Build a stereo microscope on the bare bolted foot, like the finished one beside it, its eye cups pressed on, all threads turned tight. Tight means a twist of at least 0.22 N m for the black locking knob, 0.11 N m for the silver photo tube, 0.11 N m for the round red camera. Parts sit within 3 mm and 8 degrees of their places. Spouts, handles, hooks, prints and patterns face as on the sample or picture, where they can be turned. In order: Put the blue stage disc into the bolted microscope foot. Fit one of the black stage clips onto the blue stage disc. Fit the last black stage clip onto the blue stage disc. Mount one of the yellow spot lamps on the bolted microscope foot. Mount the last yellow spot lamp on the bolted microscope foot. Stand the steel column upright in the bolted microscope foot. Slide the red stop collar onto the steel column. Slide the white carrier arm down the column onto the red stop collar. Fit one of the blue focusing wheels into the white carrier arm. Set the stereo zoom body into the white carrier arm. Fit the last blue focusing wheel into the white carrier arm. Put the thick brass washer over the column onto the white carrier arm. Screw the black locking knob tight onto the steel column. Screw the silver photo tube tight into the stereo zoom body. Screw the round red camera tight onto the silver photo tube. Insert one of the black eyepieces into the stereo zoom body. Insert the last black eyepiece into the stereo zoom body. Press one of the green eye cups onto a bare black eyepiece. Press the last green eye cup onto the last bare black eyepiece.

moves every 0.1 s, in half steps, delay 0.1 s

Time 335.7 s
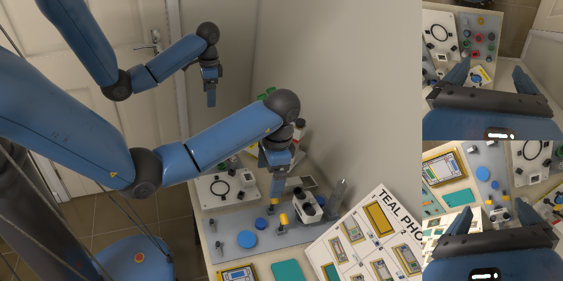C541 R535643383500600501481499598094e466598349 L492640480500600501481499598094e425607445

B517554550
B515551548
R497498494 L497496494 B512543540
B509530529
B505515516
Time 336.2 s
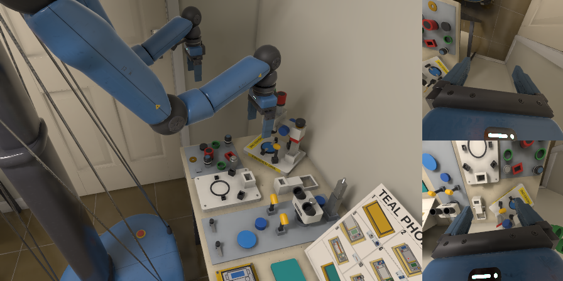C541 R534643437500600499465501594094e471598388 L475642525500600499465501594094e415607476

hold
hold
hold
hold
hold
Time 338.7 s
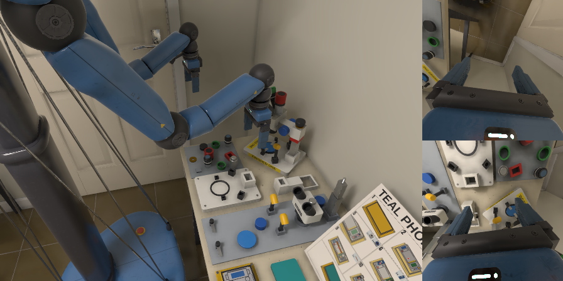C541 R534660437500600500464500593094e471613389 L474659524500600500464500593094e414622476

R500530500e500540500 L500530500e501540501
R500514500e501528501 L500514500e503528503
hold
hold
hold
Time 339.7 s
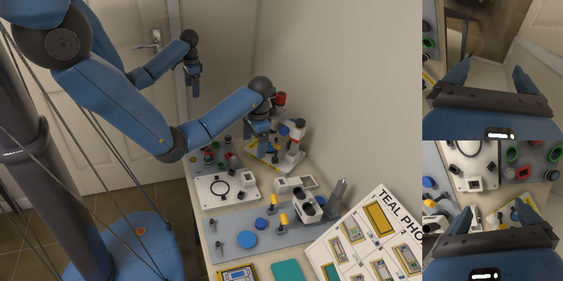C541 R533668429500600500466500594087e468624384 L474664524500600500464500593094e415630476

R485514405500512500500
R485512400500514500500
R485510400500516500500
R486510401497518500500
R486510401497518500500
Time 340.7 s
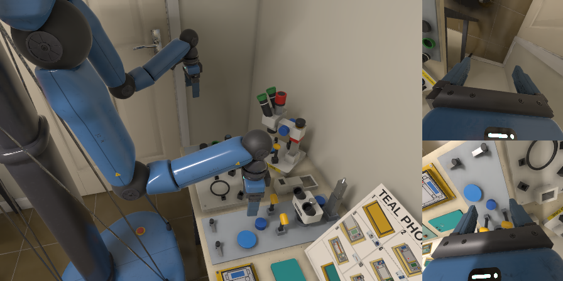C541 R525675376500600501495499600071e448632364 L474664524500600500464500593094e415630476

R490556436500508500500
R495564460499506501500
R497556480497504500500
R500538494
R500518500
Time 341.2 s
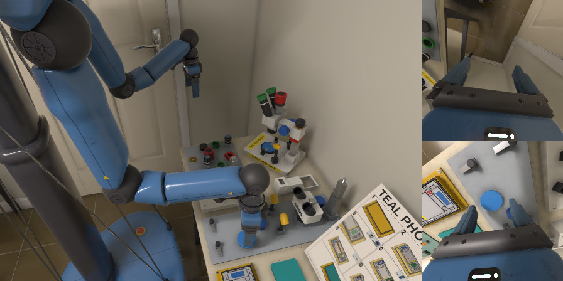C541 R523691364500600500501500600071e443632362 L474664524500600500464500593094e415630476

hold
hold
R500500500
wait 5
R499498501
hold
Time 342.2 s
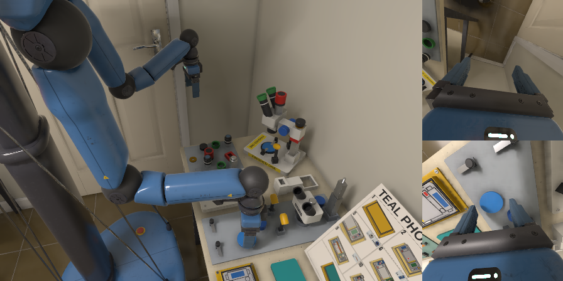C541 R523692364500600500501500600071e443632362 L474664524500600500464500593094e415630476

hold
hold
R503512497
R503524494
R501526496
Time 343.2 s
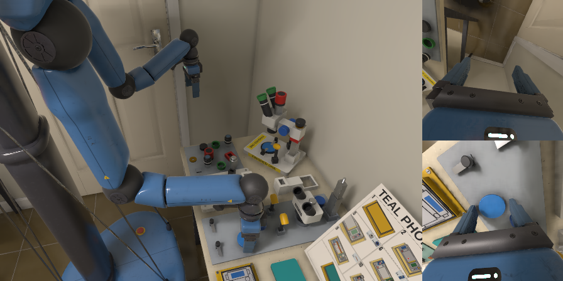C541 R523697363500600500501500600071e444632362 L474664524500600500464500593094e415630476

R499500501500500500460
R499500499500500500460
R501500499500500500460
R500500500500500500490
R500500500500500500490
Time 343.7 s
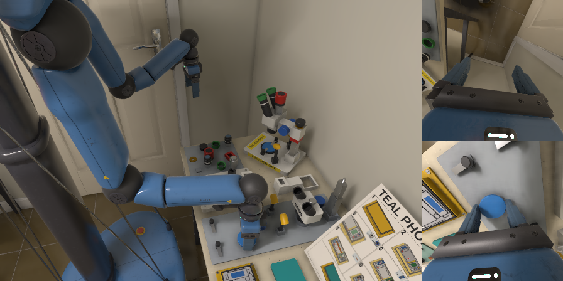C541 R523697363500600500501500600056e443632362 L474664524500600500464500593094e415630476

R500500500500500500490
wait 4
R499478504500496500500
R494456511500490500500
R484448538500480500500
R473454566500468500500
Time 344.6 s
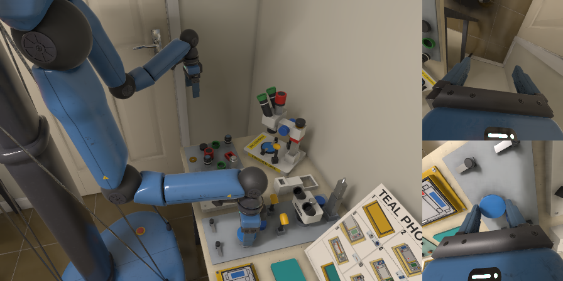C541 R522690367501600500493500600056e442632362 L474664524500600500464500593094e415630476

R466468585500452500500
R464482592501440501500
R463492590501432501500
R464498589501430501500
R464504592501434501500
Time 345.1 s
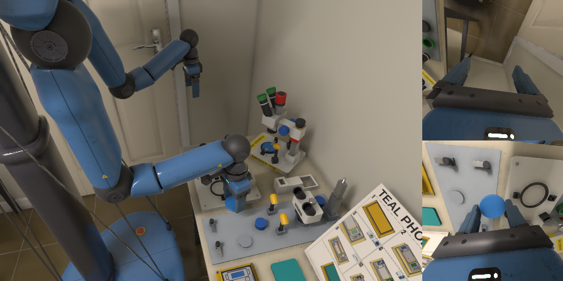C541 R513685389500600500446501584056e438633362 L474664524500600500464500593094e415630476

R463510596501440501500
R464516589500454500500
R470522575501470499500
R483528545503482500500
R494530520501492501500
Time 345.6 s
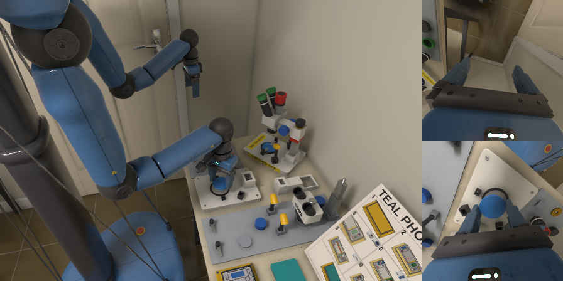C541 R504690412501600500415501553056e439632365 L474664524500600500464500593094e415630476

R500520506
R500506500
hold
hold
R500500500500498500500
R500500500
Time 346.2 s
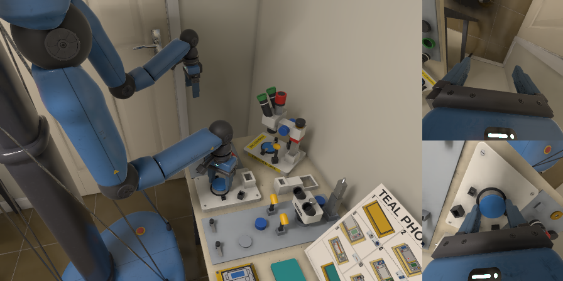C541 R504692413500600500415500552056e440632365 L474664524500600500464500593094e415630476

hold
hold
R499502496
R497504492
R497508494
R500510497
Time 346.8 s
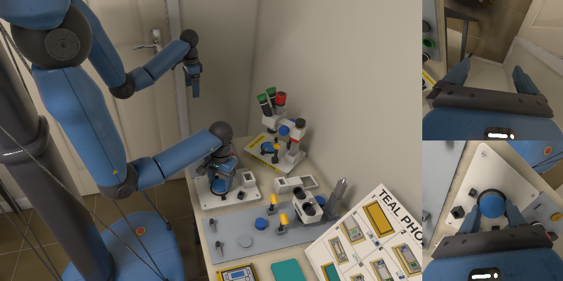C541 R503693412500600500414500551056e439632364 L474664524500600500464500593094e415630476

R499512499
R500510500
R500506500
hold
hold
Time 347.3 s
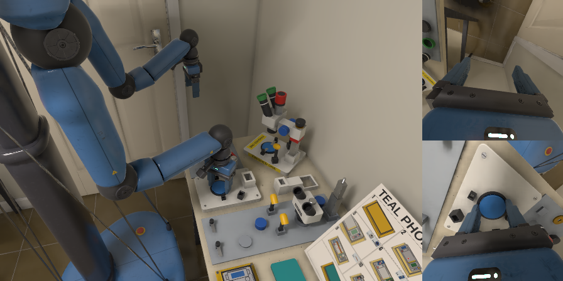C541 R503695412500600500414500551056e439632364 L474664524500600500464500593094e415630476

R500502500500500500510
hold
hold
hold
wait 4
R500482500
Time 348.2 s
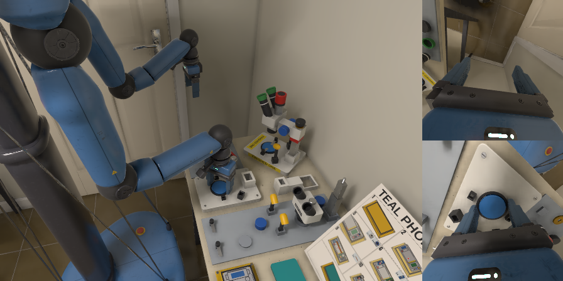C541 R503696412500600500414500551066e439632364 L474664524500600500464500593094e415630476

R500464497500504500500
R500458492501518499500
R497462483501534501500
R492472472501548501500
R492482463500560500461
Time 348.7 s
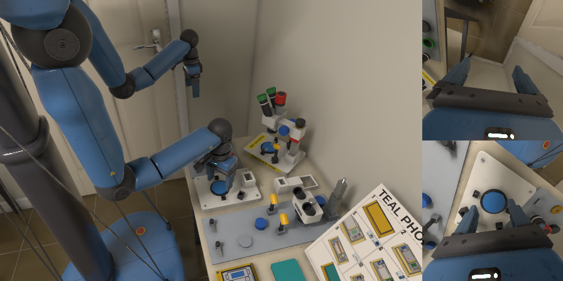C541 R503687410500600501422499562066e438633363 L474664524500600500464500593094e415630476

R492488463501564501500
R493494467501564501500
R494498469501564501500
R494498472500564503500
R494498475500564503500
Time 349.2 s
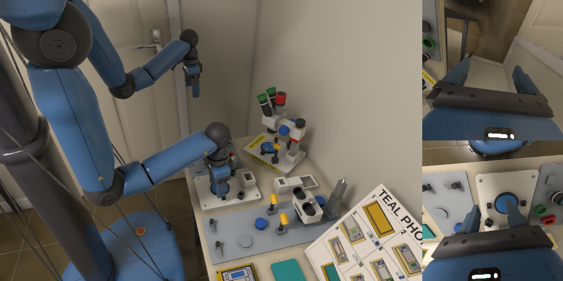C541 R501684400500600502471498596049e432633360 L474664524500600500464500593094e415630476

R494500475500566500500
R493500476500566500500
R494500477500564503500
R496502476501564504500
R496502473500566503500
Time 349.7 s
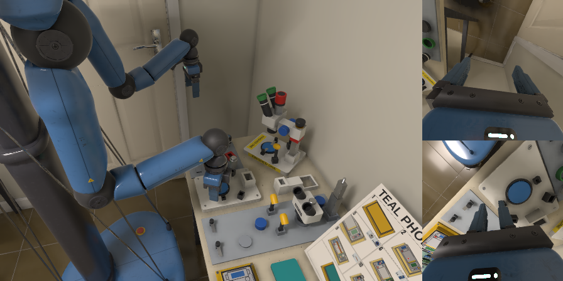C541 R499684393499600503538497592027e427632358 L474664524500600500464500593094e415630476

R494502472500566503500
R493502470501564501500
R492504466500564503500
R490506462500564503500
R490512459500556503500
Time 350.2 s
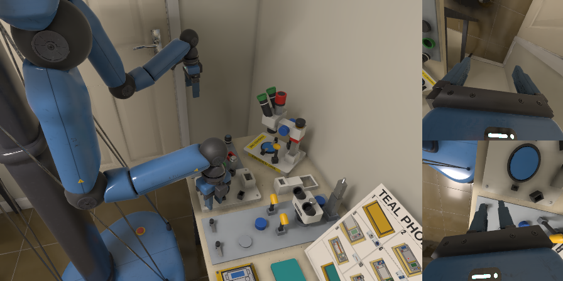C541 R498685385499600504582498557027e423632357 L474664524500600500464500593094e415630476

R492518463500546503500
R496522479499528501500
R497524492499512501500
R499516499500504500500
hold
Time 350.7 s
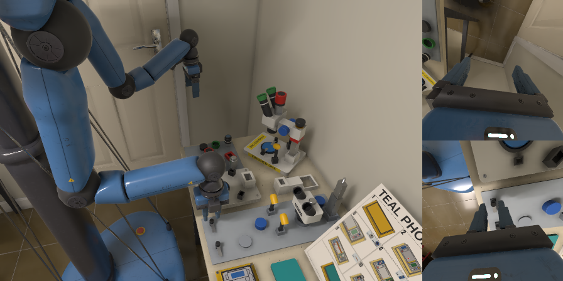C541 R496691378498600505597500524027e419631358 L474664524500600500464500593094e415630476

hold
hold
hold
R503512497
R504524496
R501526499
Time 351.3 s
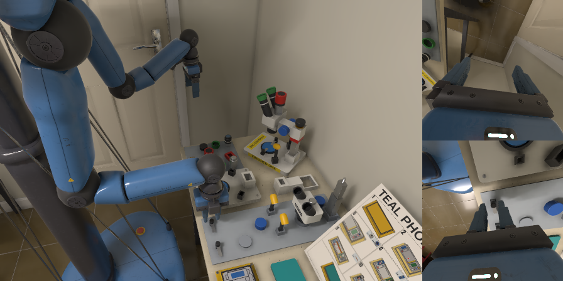C541 R496692378499600505597500524027e419631358 L474664524500600500464500593094e415630476

R500524500
R499514501
hold
hold
R499500499499498499473
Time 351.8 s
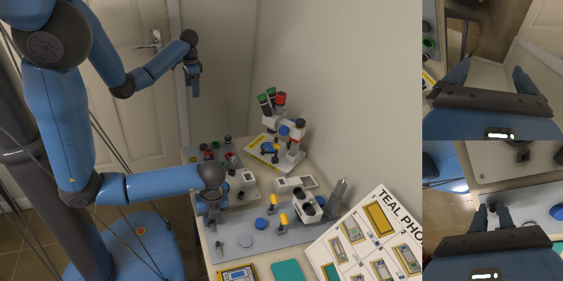C541 R496697378499600505597500524027e419631358 L474664524500600500464500593094e415630476

hold
R500500500500500500500
hold
hold
hold
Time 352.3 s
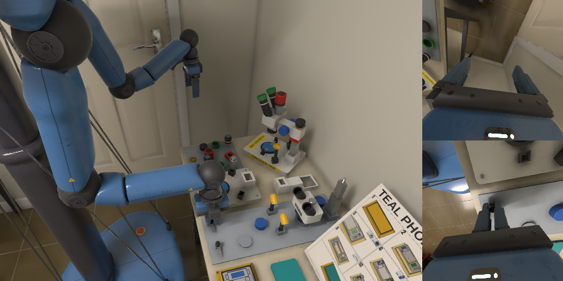C541 R496697378499600505597500525013e419631358 L474664524500600500464500593094e415630476

hold
hold
R500478500
R500458503
R501448521
R504448544
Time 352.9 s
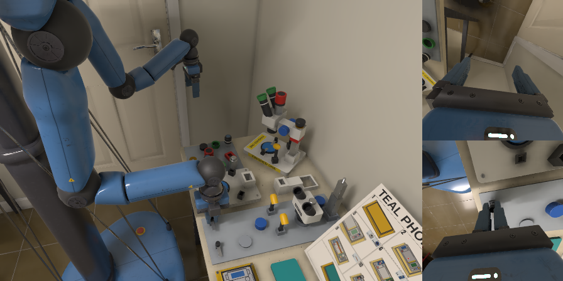C541 R496692378499600505597500525013e419631358 L474664524500600500464500593094e415630476

R507458569497500500500
R508472591
R508486599497500500500
R509494600497500500500
R509500600497500500500
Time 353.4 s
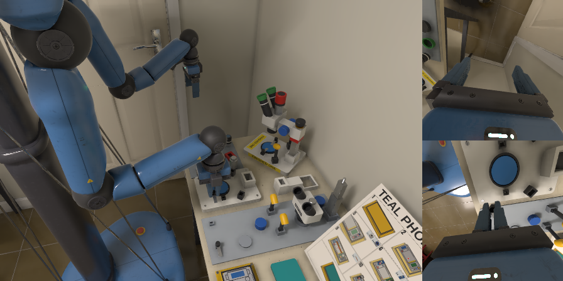C541 R498683400500600501597500525013e432633360 L474664524500600500464500593094e415630476

R508504599
R508512588500500500500
R507518569
R504524541
R501526516
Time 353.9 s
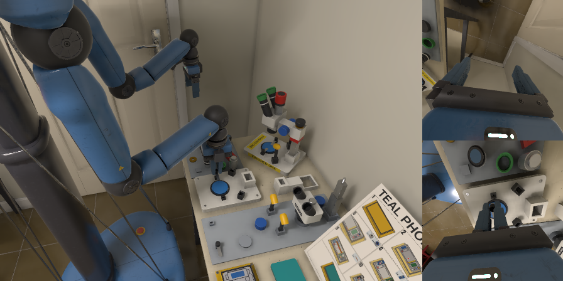C541 R501686423500600499597500525013e443632369 L474664524500600500464500593094e415630476

R500516503
hold
R500500500499500499500
hold
hold
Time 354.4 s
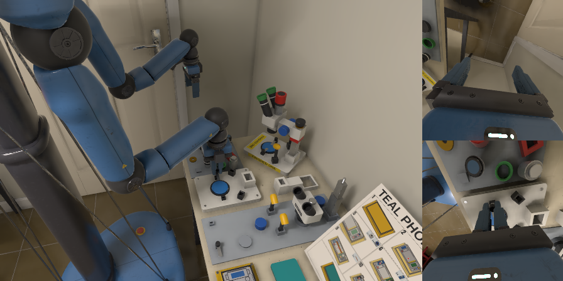C541 R501689424500600499597500525013e443632369 L474664524500600500464500593094e414630476

hold
R499504496
R499510493497502500500
R500514494
R501516499499500499500
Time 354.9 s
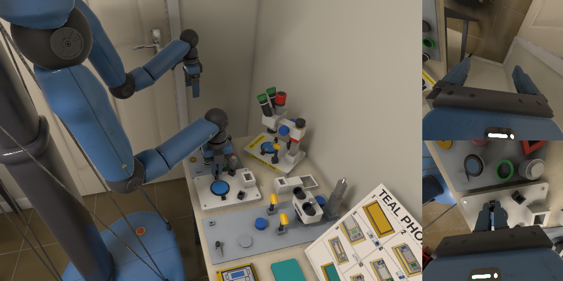C541 R501690424500600498597500524013e443632369 L474664524500600500464500593094e415630476

R500518500
R500518500
R500512500
hold
hold
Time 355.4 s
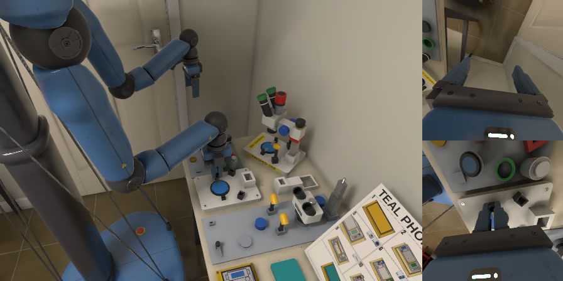C541 R501693423501600498597500524013e443632369 L474664524500600500464500593094e414630476

R500512500
R500516500
hold
hold
hold
R500510500
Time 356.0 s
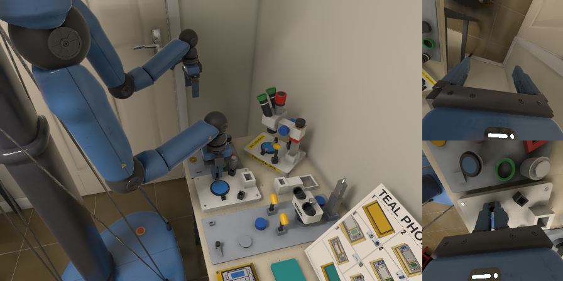C541 R501693423501600498597500524013e443632369 L474664524500600500464500593094e414630476

R500504500
R500502500
hold
hold
R500502500500500500510
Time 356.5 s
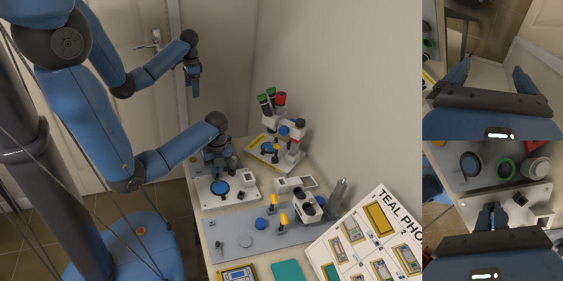C541 R501693423501600498597500524013e443632369 L474664524500600500464500593094e415630476

hold
hold
hold
hold
hold
hold
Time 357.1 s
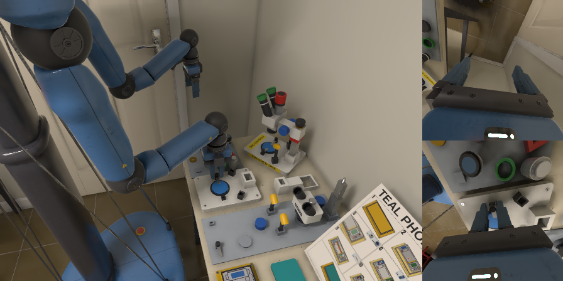C541 R501693423501600497597500524023e443632369 L474664524500600500464500593094e415630476

hold
R500478500
R499458499500500500505
R500446486
R500442466
R500454438501500501500
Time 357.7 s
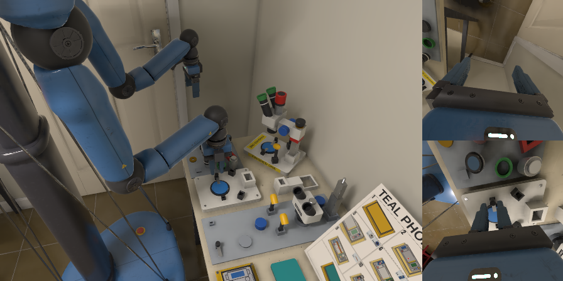C541 R501683421501600498597500524023e442632368 L474664524500600500464500593094e415630476

R499470414
R499486402503500500500
R500496398504500501500
R500504398504500501500
R502510400
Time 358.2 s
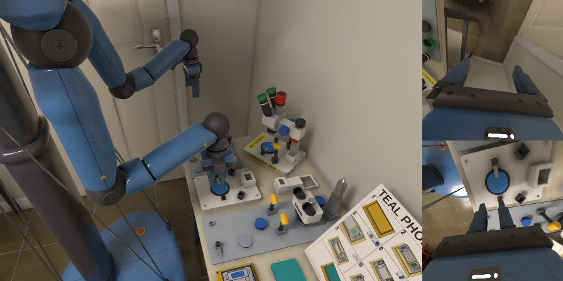C541 R501678397500600501597500524028e430632359 L474664524500600500464500593094e415630476

R500514398501500501500
R500516398501500501500
R502520400503500500500
R500524404
R500530418500500500500
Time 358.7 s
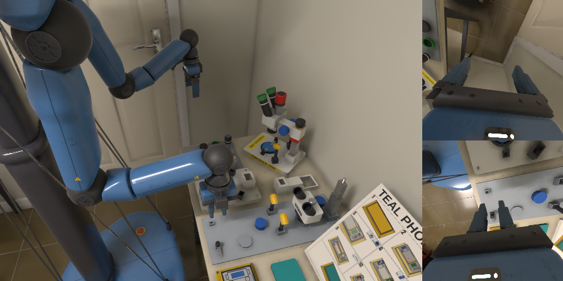C541 R501682369499600505597500524028e422632361 L474664524500600500464500593094e415630476

R500536438
R500536466
R500532489
R500520497
hold
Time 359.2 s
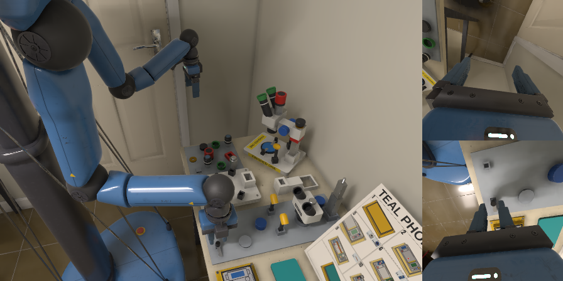C541 R501691358499600505597500524028e422632363 L474664524500600500464500593094e415630476

hold
hold
hold
R503512500
R503526500
R501528499
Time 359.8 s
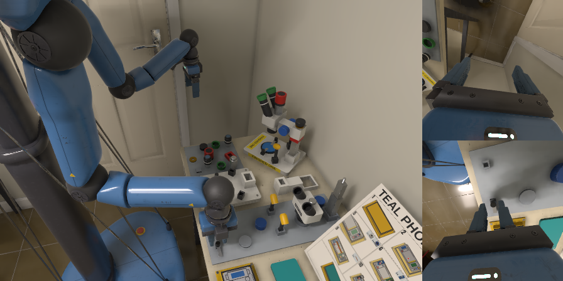C541 R501693358499600505597500524028e422632363 L474664524500600500464500593094e415630476

R500522500
R500512500
hold
hold
R500500500500500500473
hold
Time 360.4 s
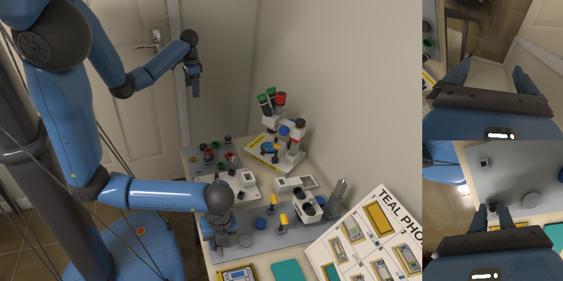C541 R501697358499600505597500524028e423632363 L474664524500600500464500593094e415630476

hold
hold
hold
hold
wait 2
R500480500500498500500
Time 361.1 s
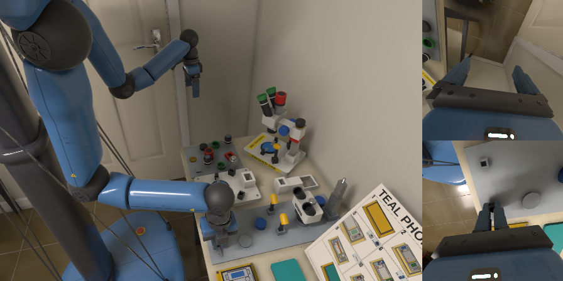C541 R501697358499600505597500524013e423632363 L474664524500600500464500593094e415630476

R499462501500494500500
R500456508501478499500
R501460518501458499500
R504468530500444497500
R505476540500436497500
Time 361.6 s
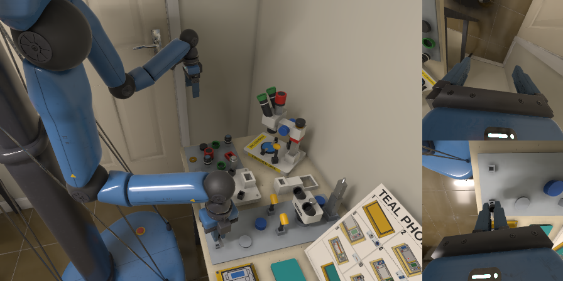C541 R502687362499600504586498551013e422632362 L474664524500600500464500593094e415630476

R505484540500432497500
R504490535500430497500
R504492530500430497500
R503494528500432497500
R503496528500432497500
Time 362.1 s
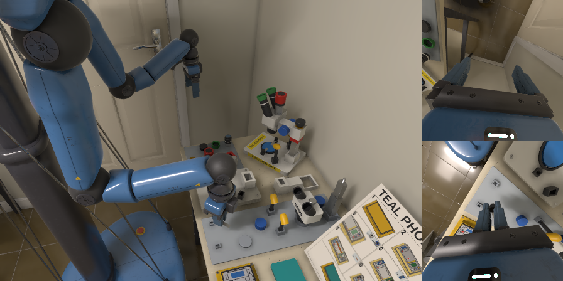C541 R503684372499600503536497593013e424632360 L474664524500600500464500593094e415630476

R503498525501430499500
R503498525501430499500
R503498525500432497500
R504498524500432497500
R504498524500430497500
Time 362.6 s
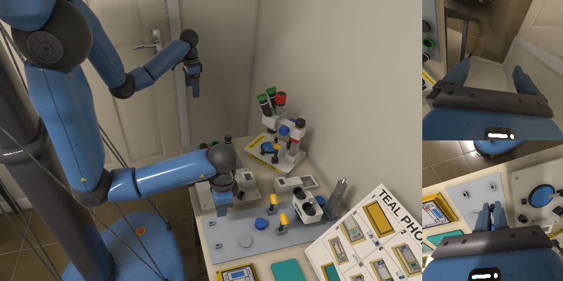C541 R504683379499600503471497596013e427632360 L474664524500600500464500593094e415630476

R503498525500430497500
R503498525499432499500
R503498525499432499500
R501500527500430500500
R503500528501430499500
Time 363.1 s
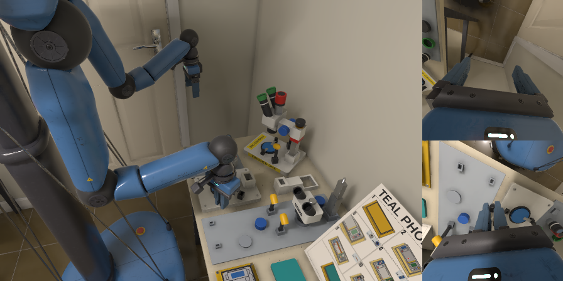C541 R505683386499600502417499556013e430632360 L474664524500600500464500593094e415630476

R504500533500432497500
R504502538499432499500
R504504541499432499500
R505508545500436500500
R505514542500444500500
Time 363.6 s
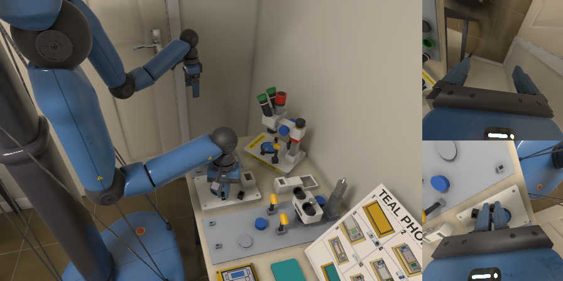C541 R506684397500600501400500495013e435633361 L474664524500600500464500593094e415630476

R503522528500464500500
R501524513500482500500
R500514503501492499500
R500504500
R499500499500500500500
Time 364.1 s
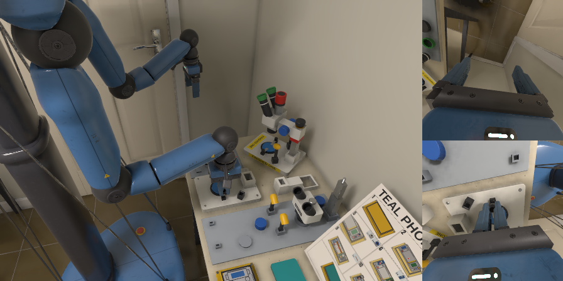C541 R507689401500600501403500476013e436633362 L474664524500600500464500593094e415630476

hold
R500500500
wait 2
R500506497
R499512496501500501500
R499514496
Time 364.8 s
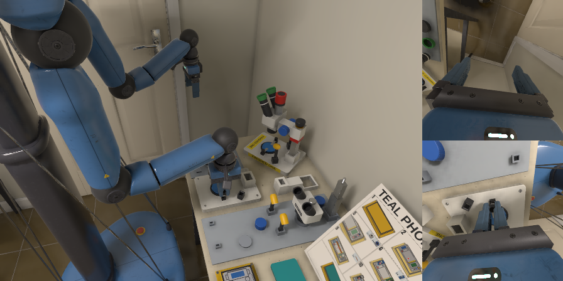C541 R506690400500600501403500476013e436633362 L474664524500600500464500593094e415630476

R500516497
R500516500
R499518499
hold
hold
